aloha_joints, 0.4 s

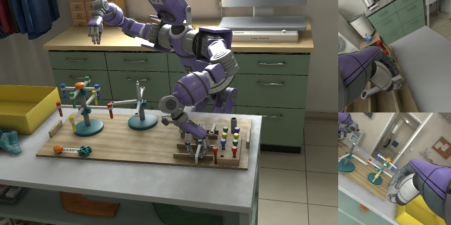R joints 150 111 -78 123 121 -72 -15, 348 -351 304, 31 21 -93, 76 53 37, 22, tips 15 29 124, 24 66 126, 6 65 126, -10 40 66. L joints 133 52 -122 74 76 -97 146, 534 478 52, 12 7 -99, 54 -84 1, 20, tips 15 -29 125, 23 -64 125, 7 -64 125, -10 -40 66. Torso joints 382. Base. Camera 1455 1339 934, -60 -64 -48, -70 71 -9
[2.324, 0.913, -2.132, 1.300, 1.328, -1.690, 2.549, 0.21, 0.015, -0.029, 0.125, 0.023, -0.064, 0.125, 0.007, -0.064, 0.125, -0.010, -0.040, 0.066, 2.616, 1.930, -1.356, 2.144, 2.120, -1.264, -0.263, 0.23, 0.015, 0.029, 0.124, 0.024, 0.066, 0.126, 0.006, 0.065, 0.126, -0.010, 0.040, 0.066, 0.382, 0.000, 0.000, 0.000]

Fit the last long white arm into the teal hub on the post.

[2.317, 0.911, -2.131, 1.297, 1.327, -1.684, 2.550, 0.06, 0.015, -0.038, 0.125, 0.023, -0.056, 0.126, 0.006, -0.057, 0.125, -0.010, -0.040, 0.066, 2.616, 1.930, -1.356, 2.145, 2.120, -1.264, -0.263, 0.23, 0.015, 0.029, 0.124, 0.024, 0.066, 0.126, 0.007, 0.065, 0.125, -0.010, 0.040, 0.065, 0.382, 0.000, 0.000, 0.000]
